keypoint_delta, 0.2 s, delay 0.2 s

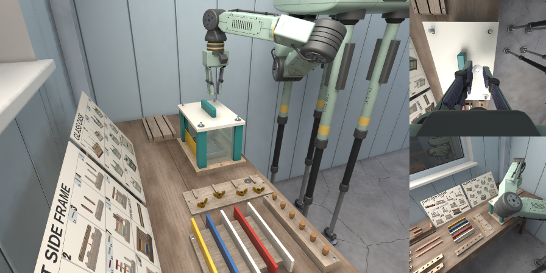R 37 272 937, 0 100 -1, 94 0 35, 21. Base. Camera 1252, 0 45 89, 100 1 0

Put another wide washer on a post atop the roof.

R502528577520501509481500495
